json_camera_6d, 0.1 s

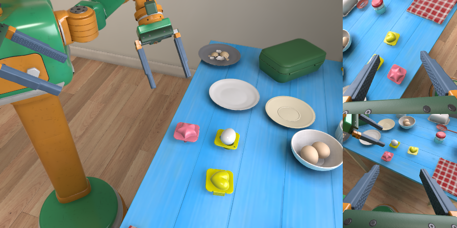R -215 -79 541, 78 33 54, 12 76 -63, 80. L -3 -89 706, 31 95 6, -93 32 -16, 80. Camera 656, 0 -73 -68
{"right": {"position": [-0.215, -0.079, 0.541], "rotation": [0.621, -0.555, -0.554, 0.117, 0.764, -0.635], "gripper": 0.080}, "left": {"position": [-0.003, -0.089, 0.706], "rotation": [0.172, 0.001, -0.985, -0.934, 0.319, -0.163], "gripper": 0.080}}

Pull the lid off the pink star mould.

{"right": {"position": [-0.216, -0.067, 0.552], "rotation": [0.620, -0.556, -0.554, 0.117, 0.764, -0.635], "gripper": 0.080}, "left": {"position": [-0.003, -0.077, 0.717], "rotation": [0.171, 0.001, -0.985, -0.934, 0.320, -0.162], "gripper": 0.080}}
